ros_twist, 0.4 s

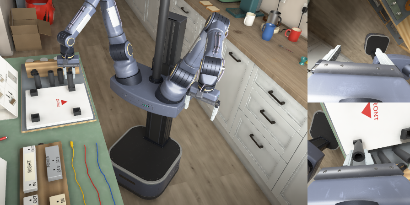R 339 -343 960, 0 -1 -100, 68 -73 0, 31. L 356 416 1114, 0 0 -100, 0 -100 0, 110. Base. Camera 1268 657 1879, -69 -35 -63, -51 85 9

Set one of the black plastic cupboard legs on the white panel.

right_twist: {linear: {x: -0.003, y: 0.001, z: -0.042}, angular: {x: 0.01, y: 0.00, z: 0.00}}
right_gripper: {position: 0.050}
left_twist: {linear: {x: -0.004, y: 0.002, z: 0.001}, angular: {x: 0.00, y: 0.00, z: 0.00}}
left_gripper: {position: 0.110}
cmd_vel: {linear: {x: 0.000, y: 0.000}, angular: {z: 0.000}}
